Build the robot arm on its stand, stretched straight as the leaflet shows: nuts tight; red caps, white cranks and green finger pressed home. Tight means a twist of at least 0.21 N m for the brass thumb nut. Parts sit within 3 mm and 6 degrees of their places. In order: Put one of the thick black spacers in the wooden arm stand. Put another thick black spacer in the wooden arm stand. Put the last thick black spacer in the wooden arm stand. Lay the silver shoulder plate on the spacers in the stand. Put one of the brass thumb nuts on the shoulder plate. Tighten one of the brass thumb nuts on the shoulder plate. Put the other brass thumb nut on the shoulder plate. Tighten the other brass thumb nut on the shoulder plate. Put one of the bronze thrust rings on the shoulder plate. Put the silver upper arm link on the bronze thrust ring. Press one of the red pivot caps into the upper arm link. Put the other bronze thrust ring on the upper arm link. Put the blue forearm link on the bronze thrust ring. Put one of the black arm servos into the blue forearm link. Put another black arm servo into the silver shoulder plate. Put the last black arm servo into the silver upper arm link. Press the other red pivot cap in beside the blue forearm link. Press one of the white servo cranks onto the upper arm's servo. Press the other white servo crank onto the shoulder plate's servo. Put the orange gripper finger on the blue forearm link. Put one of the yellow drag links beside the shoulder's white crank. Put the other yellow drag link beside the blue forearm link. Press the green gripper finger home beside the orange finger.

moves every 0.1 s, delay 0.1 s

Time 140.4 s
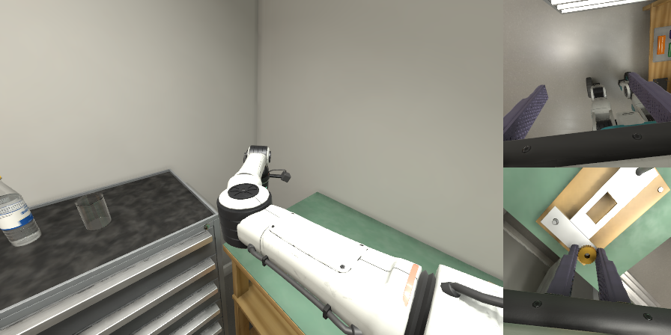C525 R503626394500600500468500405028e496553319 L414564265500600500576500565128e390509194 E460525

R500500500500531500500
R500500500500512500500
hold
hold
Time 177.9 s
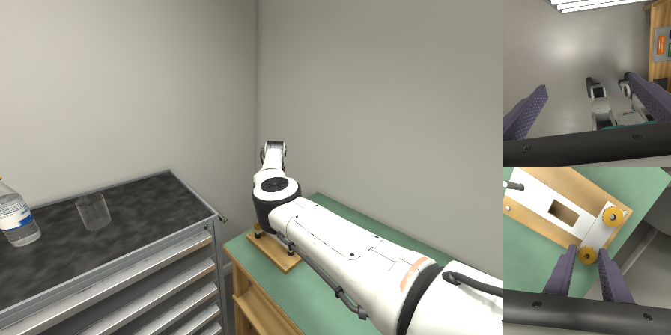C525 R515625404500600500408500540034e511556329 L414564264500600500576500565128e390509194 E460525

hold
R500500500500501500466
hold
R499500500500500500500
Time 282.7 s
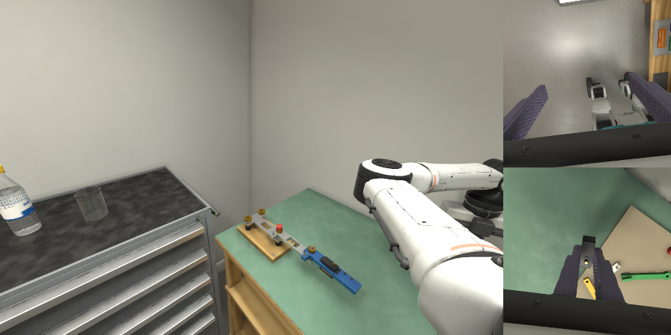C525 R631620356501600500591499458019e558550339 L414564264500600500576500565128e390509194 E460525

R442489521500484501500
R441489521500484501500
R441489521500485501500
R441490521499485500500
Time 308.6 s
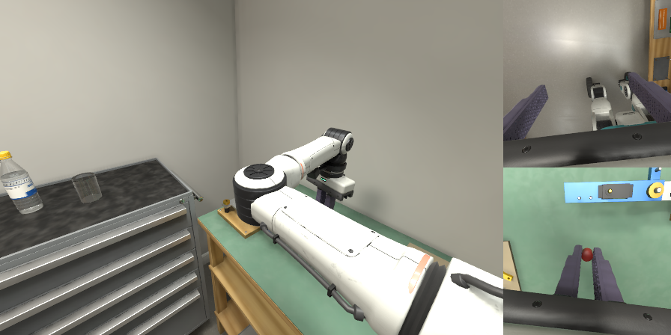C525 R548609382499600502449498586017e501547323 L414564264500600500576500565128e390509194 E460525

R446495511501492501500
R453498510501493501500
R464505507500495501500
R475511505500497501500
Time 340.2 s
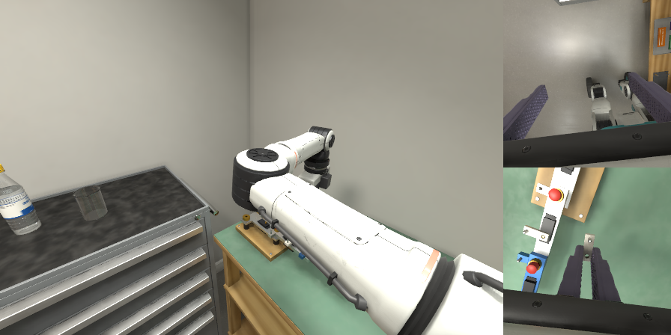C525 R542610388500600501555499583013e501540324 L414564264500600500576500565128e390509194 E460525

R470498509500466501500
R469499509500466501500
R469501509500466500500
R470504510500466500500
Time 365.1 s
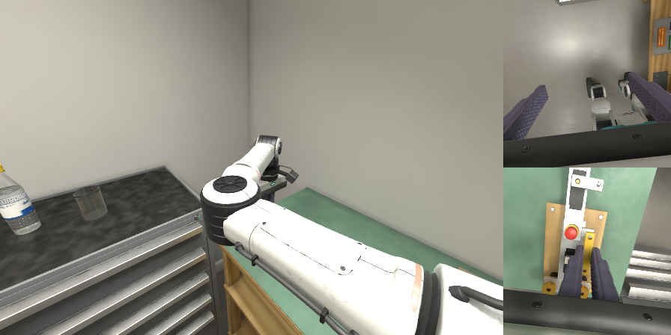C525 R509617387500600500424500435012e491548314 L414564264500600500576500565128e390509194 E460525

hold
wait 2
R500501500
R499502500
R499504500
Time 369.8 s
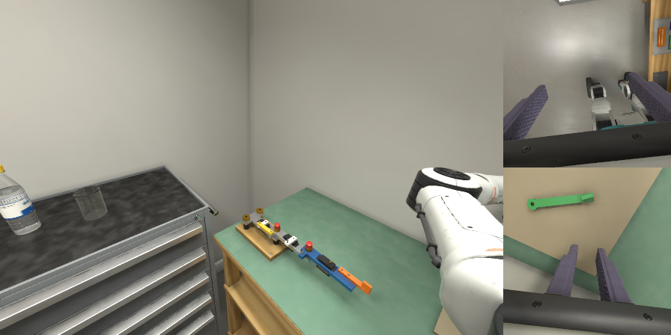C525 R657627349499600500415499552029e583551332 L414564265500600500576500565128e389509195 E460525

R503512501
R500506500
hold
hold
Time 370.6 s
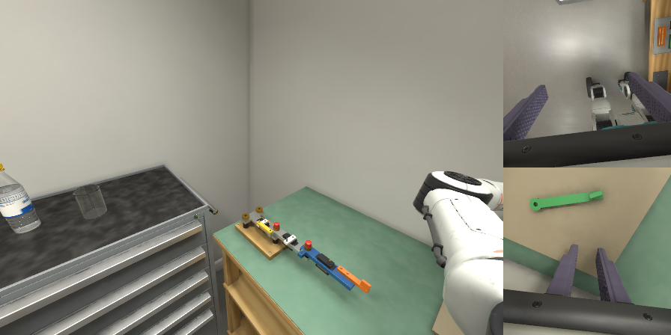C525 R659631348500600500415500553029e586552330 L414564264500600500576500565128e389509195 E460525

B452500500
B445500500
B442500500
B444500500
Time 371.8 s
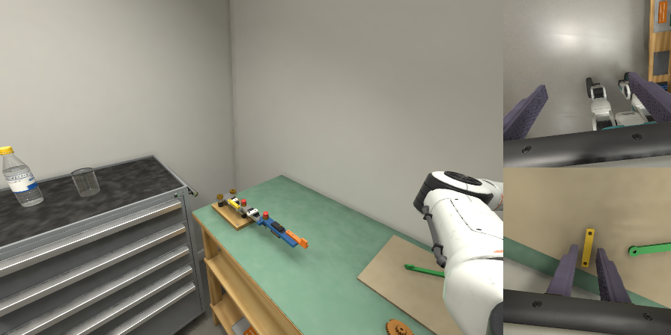C525 R658632349500600500415500553029e587553330 L414564264500600500576500565128e390509194 E460525

R498510502
R498512502
R499510502
R500506500
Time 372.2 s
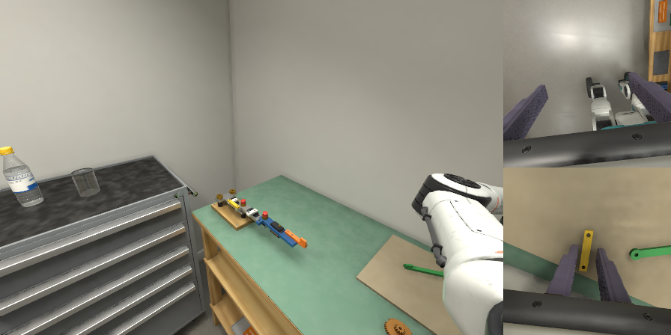C525 R657636350500600500415499553029e586554330 L414564264500600500576500565128e390509194 E460525

R500503499
hold
hold
R501500500500500500471
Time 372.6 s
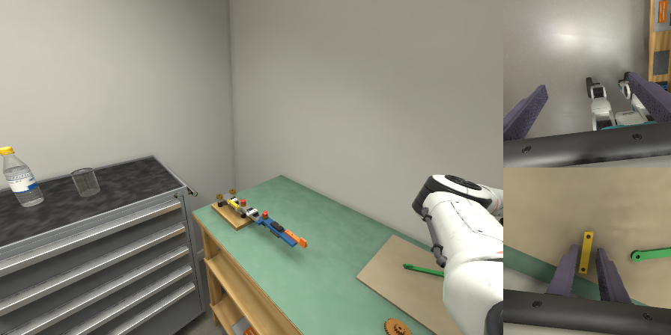C525 R657637350500600500415499553029e586554330 L414564264500600500576500565128e390509194 E460525

hold
hold
hold
hold
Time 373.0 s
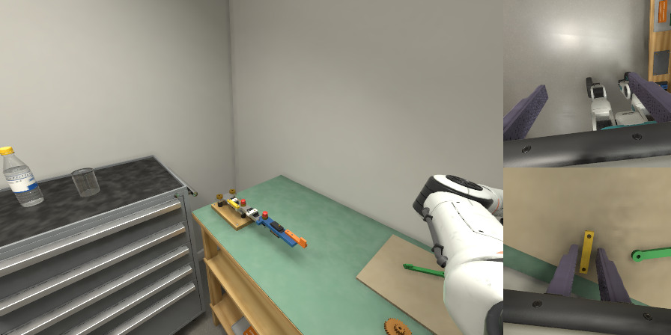C525 R657637350500600500415499553018e587554330 L414564264500600500576500565128e390509194 E460525

hold
R500499500
R500492500
R499485500
R499483500
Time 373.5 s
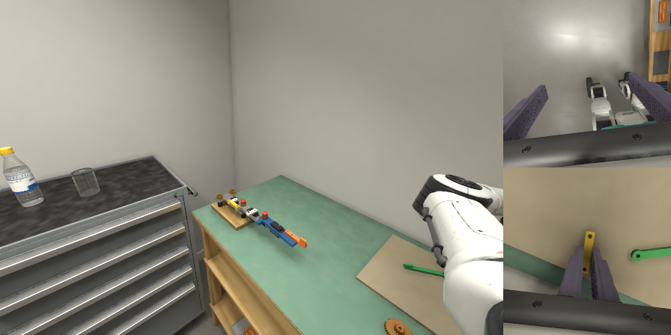C525 R657636350500600500415500553012e586554330 L414564264500600500576500565128e390509194 E460525

R500485500
R500491500
hold
hold
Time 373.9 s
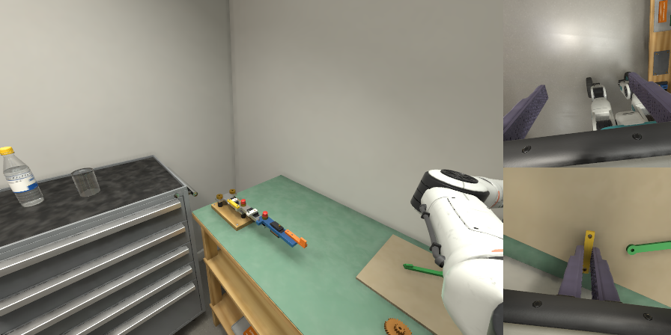C525 R657630350500600500415500553012e585552331 L414564264500600500576500565128e390509194 E460525

hold
R498493501
R494486502500499500500
R478483507500495500500
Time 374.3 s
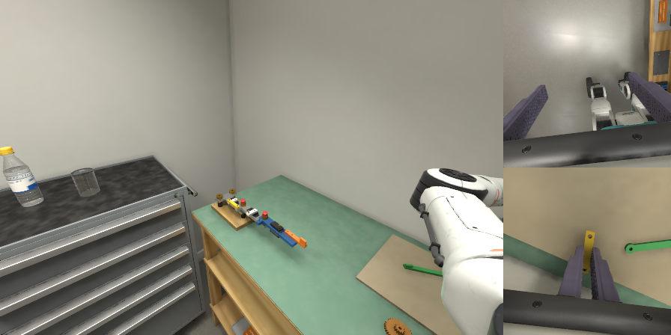C525 R657628350500600501415499553012e585552331 L414564264500600500576500565128e389509194 E460525

R462483512500491500500
R449485517499488500500
R442489518499487500500
R439491519499486501500e443500510
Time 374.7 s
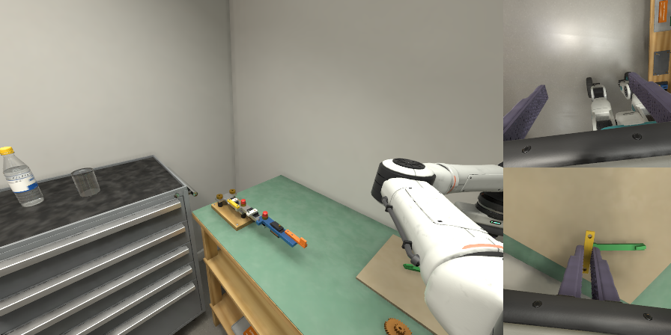C525 R639621356500600501408500540012e569549337 L414564264500600500576500565128e390509194 E460525

R439492519499486501500
R439493520500486501500
R440492520500486501500
R440492519499486501500
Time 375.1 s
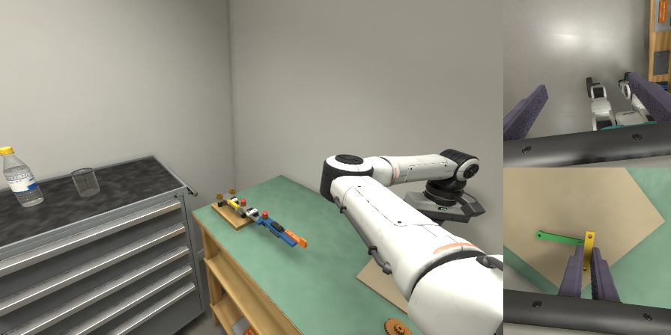C525 R612617364500600501402500520012e543549340 L414564264500600500576500565128e390509194 E460525

R440492519500486501500
R439492519500487501500
R439492519500487501500
R440492520500486501500
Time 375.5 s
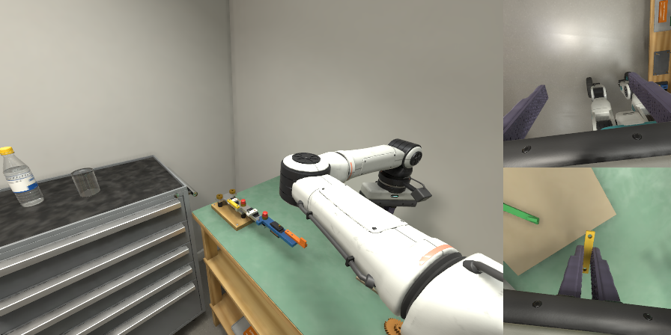C525 R585614372499600501400499499012e522546335 L414564264500600500576500565128e390509195 E460525

R440491520500486501500e468498484
R440491520500486500500
R440492519500486500500
R440492519501486501500
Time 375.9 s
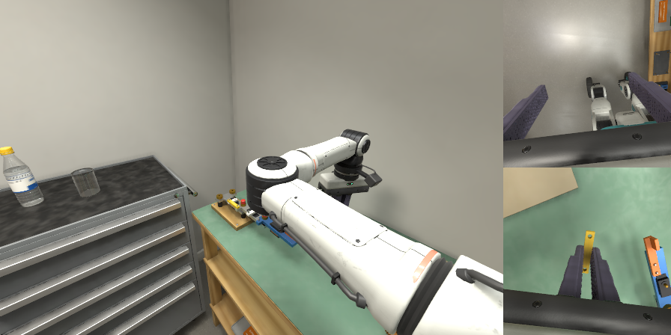C525 R558610380499600501403500477012e507545328 L414564264500600500576500565128e390509194 E460525

R440492520501487501500
R440492520501487501500
R440492520500486501500
R440494520501486501500
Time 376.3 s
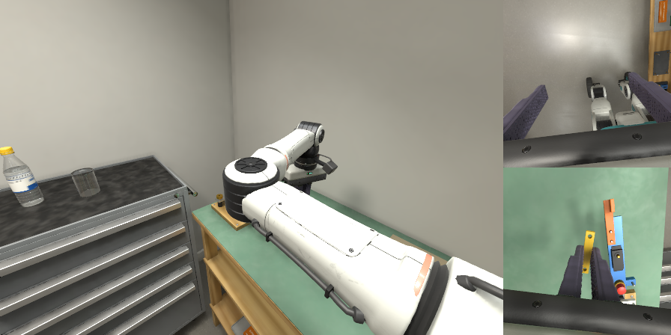C525 R532606388499600501409499458012e499543322 L414564265500600500576500565128e390509194 E460525

R441496519501487501500
R446501517501488501500
R454505515501489501500
R466512512501492501500
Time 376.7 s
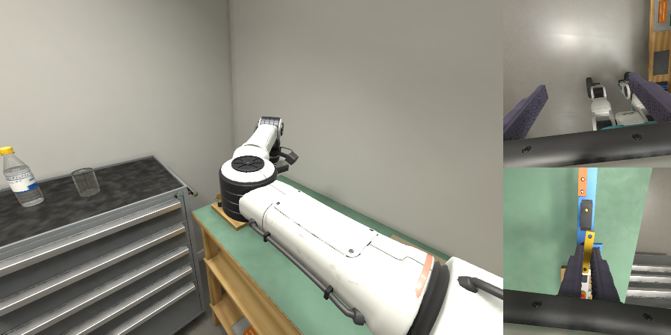C525 R507605396499600501419499441012e497542320 L414564265500600500576500565128e390509195 E460525

R478516508501495501500
R489515504
R497510502
R501506501500500500500
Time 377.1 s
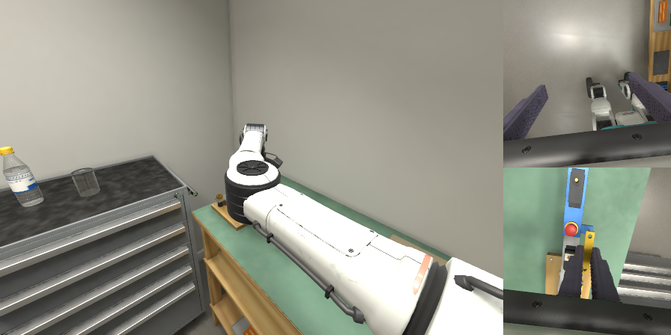C525 R498611398498600502423499436012e499544322 L414564264500600500576500565128e390509194 E460525

hold
hold
hold
R501502499
R501505498
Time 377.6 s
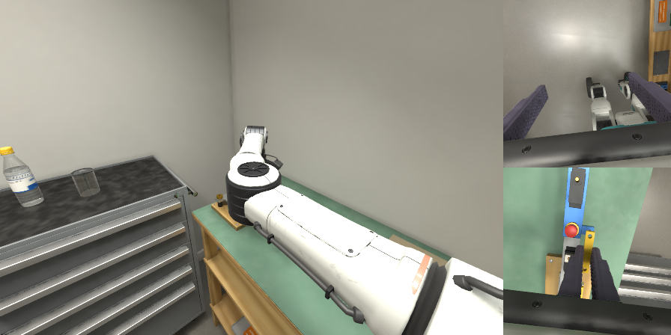C525 R499612399498600502423500436012e499545322 L414564264500600500576500565128e390509194 E460525

R501506499
R500505500
R500505500
R500505500
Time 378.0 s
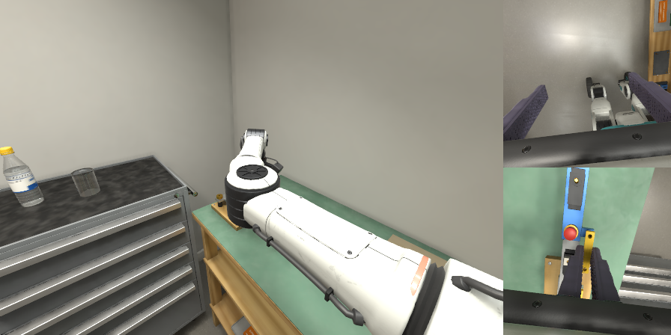C525 R499614398498600502423499436012e499546322 L414564264500600500576500565128e390509194 E460525

R500505500
R500504500
R500503500
hold
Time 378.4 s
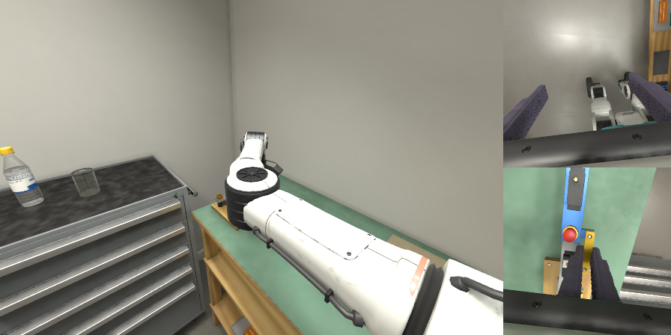C525 R499616398498600502423499436012e499547322 L414564264500600500576500565128e390509194 E460525

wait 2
R501500501
R501501502500499500510
R501501501500499500507
hold
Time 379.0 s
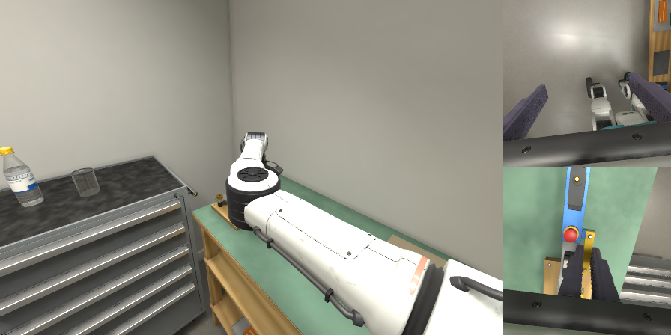C525 R499617399498600502424499435012e500548322 L414564265500600500576500565128e390509194 E460525

hold
hold
hold
R500499500
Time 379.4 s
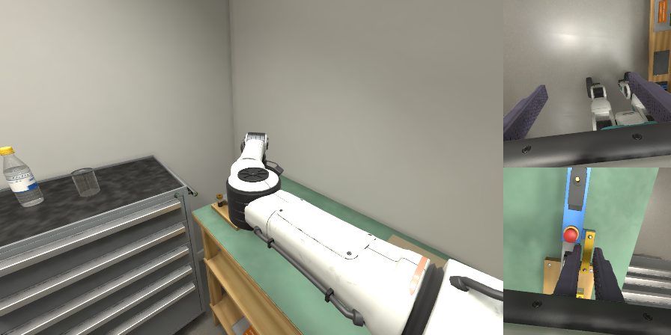C525 R499617399498600502424499435019e499548322 L414564264500600500576500565128e390509194 E460525

R500493500
R502485500
R512477496500498500500
R526474492500496500500
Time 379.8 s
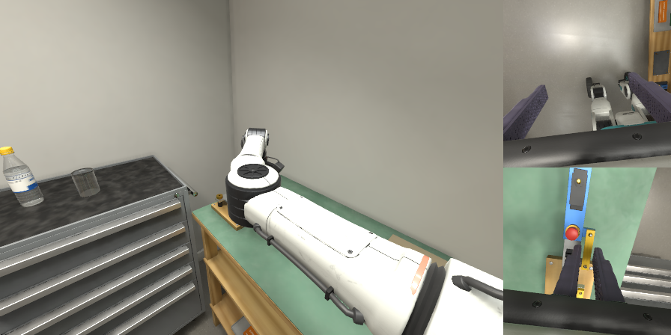C525 R500612398498600502424500435019e499546322 L414564264500600500576500565128e390509194 E460525

R543481487500494500500
R555492483499492499500
R560502482499491499500
R561507482500490499515
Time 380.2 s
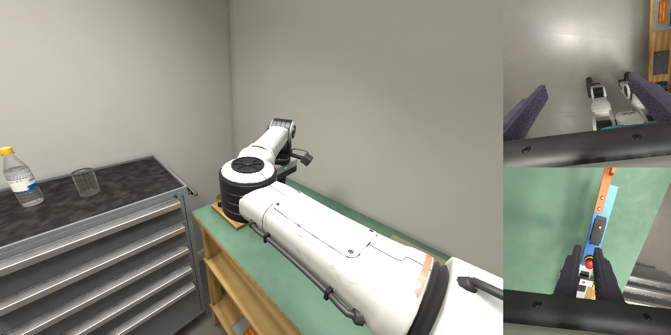C525 R520606393498600502431500427019e497542320 L414564265500600500576500565128e390509195 E460525

R562510482500490499500
R561510482499491499500
R561510482499491499500
R561509482499491499500
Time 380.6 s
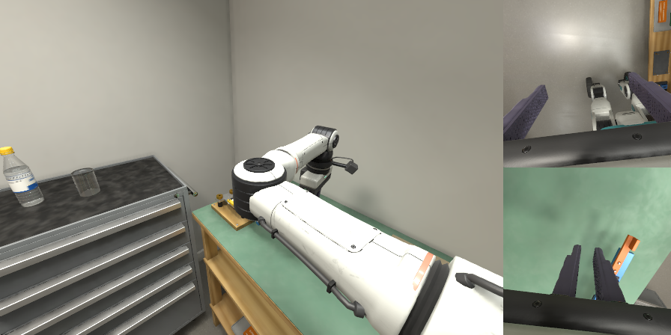C525 R547610385498600501442500418031e502544324 L414564265500600500576500565128e390509194 E460525

R560509481500491499500
R560509481500490499500
R560509482500490499500
R561509482500491499500
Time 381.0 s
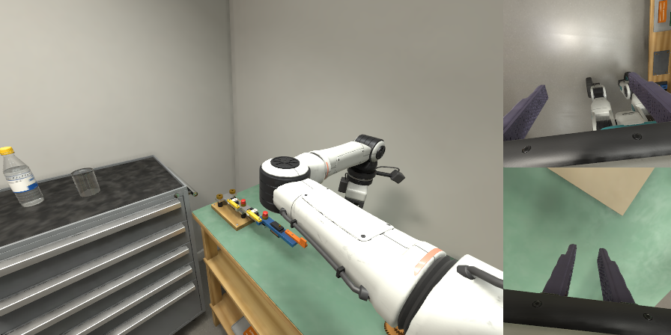C525 R574614377498600501455500411034e513546331 L414564264500600500576500565128e390509194 E460525

R561510482500491499500
R560510482500491499500
R560509482500491499500
R560509482500490499500e548509506
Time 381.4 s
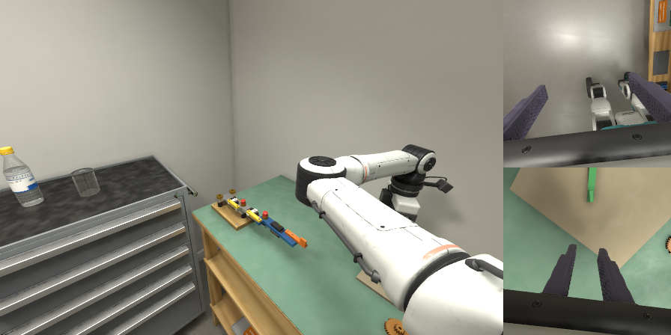C525 R601618370499600500468500405034e530549338 L414564264500600500576500565128e390509194 E460525

R560509482500491499500e550510503
R558509483500491499500
R552510485500492499500
R545513487500493499500
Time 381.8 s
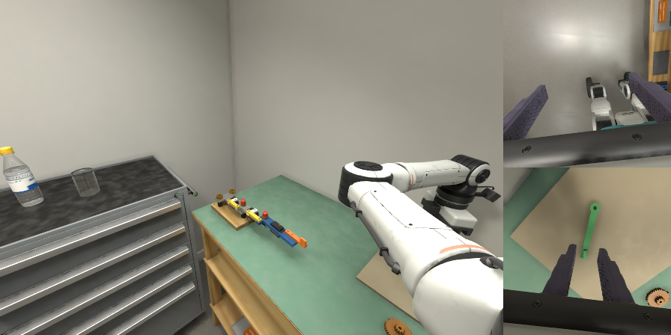C525 R626622362499600500482499402034e553552340 L414564264500600500576500565128e390509194 E460525

R533516491501495499500
R520518494
R509515498500499499500
R502511499
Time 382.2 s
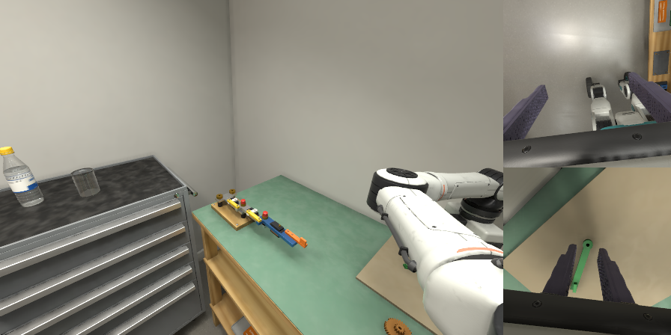C525 R639629359499600500487500401034e567554337 L414564264500600500576500565128e390509194 E460525

R500506500
hold
hold
R500504500
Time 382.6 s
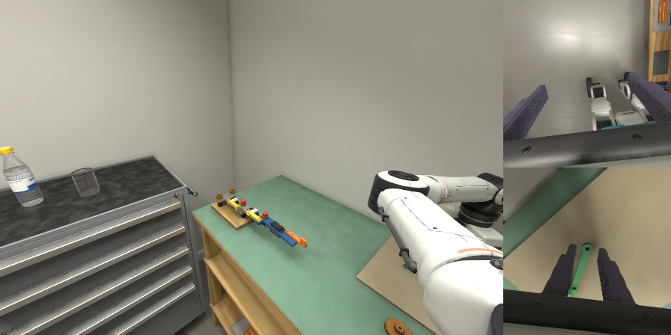C525 R639631359500600500488500401034e568556337 L414564264500600500576500565128e390509194 E460525

R500509500
R500513500
R500513500
R500510500
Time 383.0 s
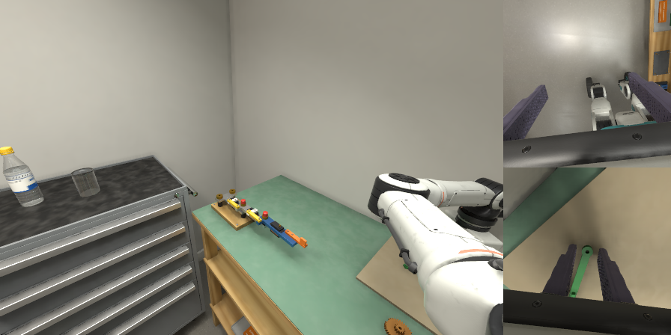C525 R639636359500600500488500401034e568557337 L414564264500600500576500565128e390509194 E460525

R501505500
R500502500
hold
R500500500500501500466
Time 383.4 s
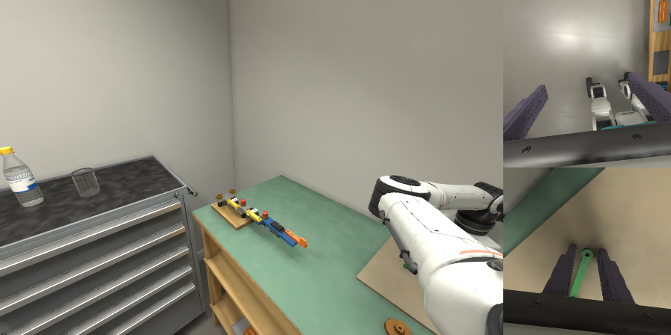C525 R639638359500600500488500401034e569558336 L414564264500600500576500565128e390509194 E460525

R500500500
hold
hold
hold
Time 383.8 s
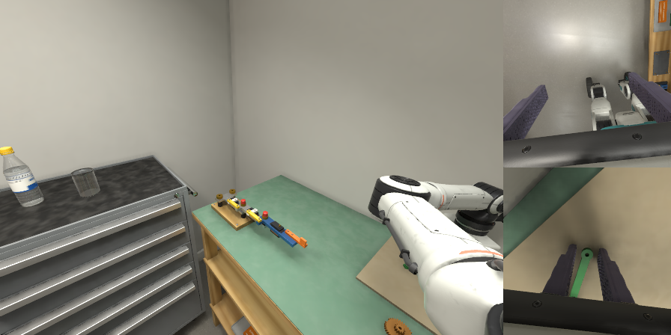C525 R639638359500600500487500401023e569558336 L414564264500600500576500565128e390509194 E460525

hold
R500499500
R500492500
R500485500
R500483500
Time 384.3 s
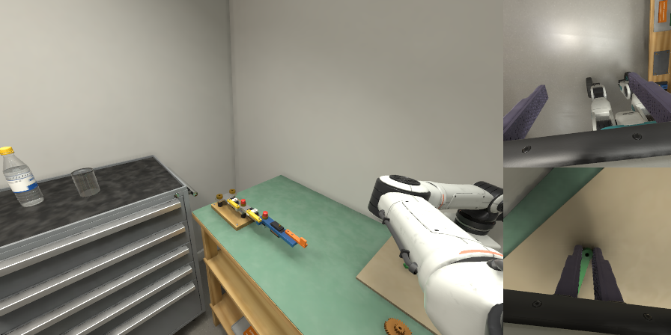C525 R639636359500600500487500401017e569557337 L414564264500600500576500565128e390509194 E460525

R500485500
R500491500
hold
hold
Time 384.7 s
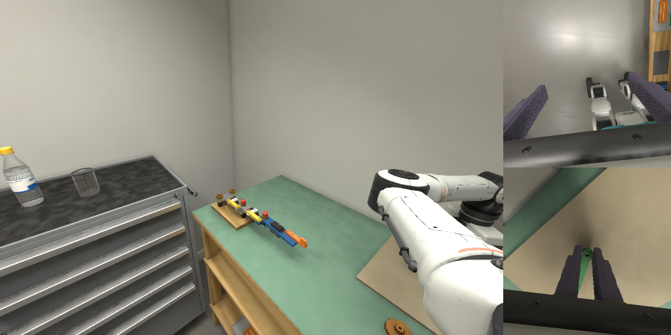C525 R639630359500600500487500401017e568555337 L414564264500600500576500565128e390509194 E460525

hold
R498493500500498500500
R493485502501496500500
R476480506501487500500
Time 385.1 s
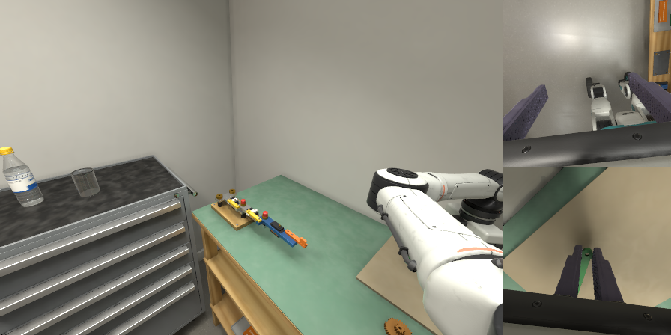C525 R639628359500600500489500401017e567554337 L414564264500600500576500565128e389509194 E460525

R460478509500477500500e461496507
R448480512499470500500e452498506
R442484513500466501500e449497502
R440486513500465501500
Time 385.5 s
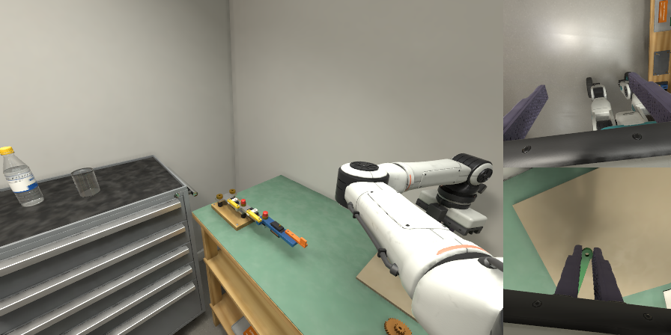C525 R620619363500600501525501403017e552552340 L414564264500600500576500565128e390509194 E460525

R440486513500465501500
R440486513500465501500
R440487513500466501500
R440487514500466501500
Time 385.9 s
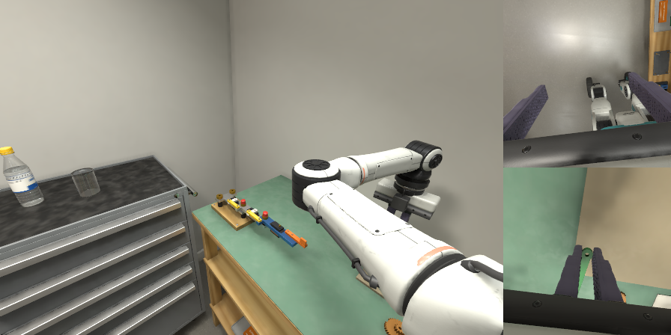C525 R594613368499600502571502430017e529550337 L414564264500600500576500565128e390509194 E460525

R441486514501465501500
R441487513501465500500
R440488513501466500500
R440492514501466500500
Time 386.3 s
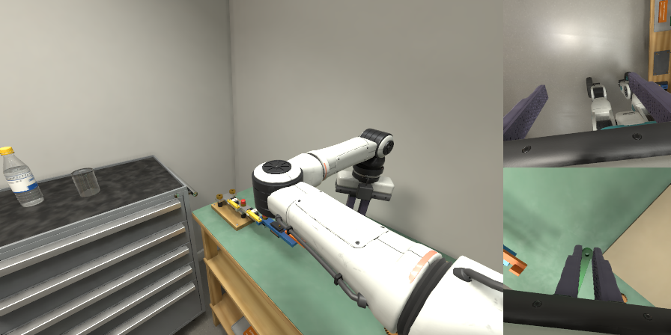C525 R568607374499600502597502476017e510547330 L414564264500600500576500565128e390509195 E460525

R441496514501466500500
R441499514501466500500
R442500513501466501500
R446501512501468501500
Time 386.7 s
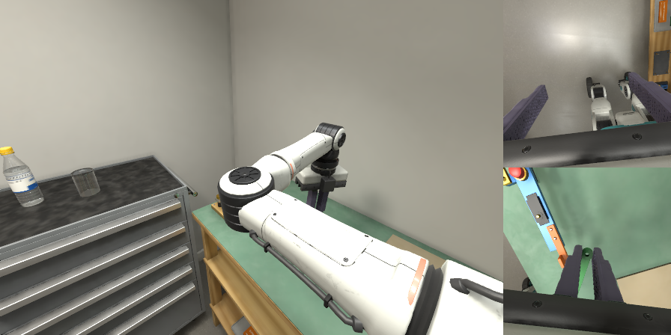C525 R541606380498600503596501528017e497547320 L414564264500600500576500565128e390509195 E460525

R452504511502473500500
R463510509502479500500
R474515506501485500500
R487514503500492501500
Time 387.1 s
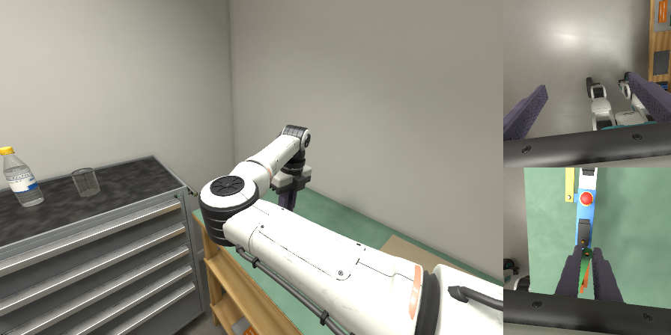C525 R522609384497600504579500562017e491548314 L414564265500600500576500565128e390509195 E460525

R497511501
R501506500
hold
hold
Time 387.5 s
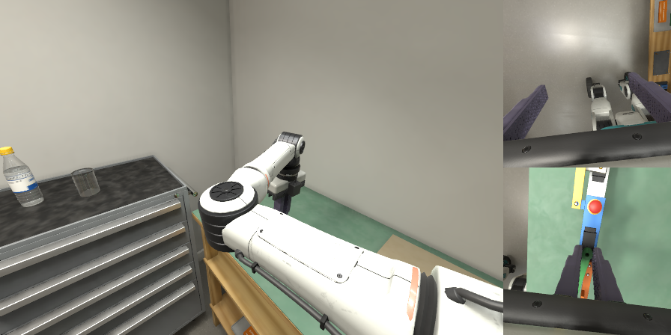C525 R520613384496600504576501565017e491550314 L414564264500600500576500565128e390509194 E460525

R500502500
R500503500500501500500
R500504500
R500505500
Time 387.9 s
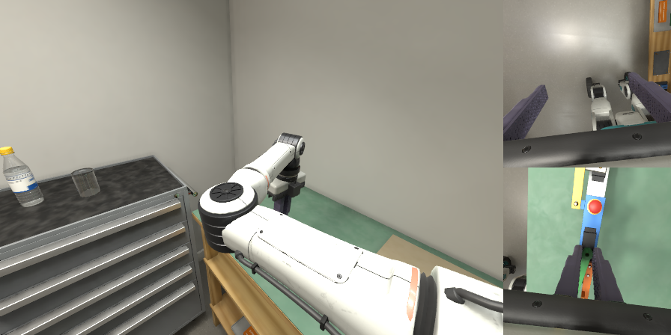C525 R520613384496600504576501564017e491550314 L414564264500600500576500565128e390509194 E460525

R500505500
R500504501
hold
R500501500
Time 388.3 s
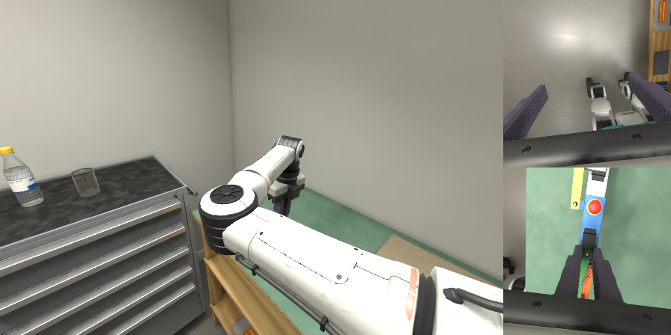C525 R520615384496600504577501564017e491551314 L414564264500600500576500565128e390509194 E460525

hold
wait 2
R500504500
R500508500
R500511500
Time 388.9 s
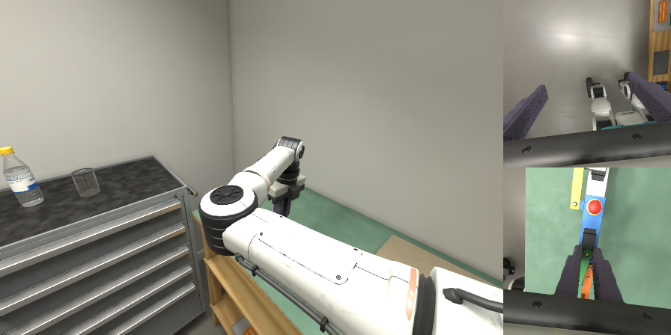C525 R520616384496600504577500564017e491551314 L414564265500600500576500565128e390509195 E460525

R499514500
R499516500
R499518500
R499519500
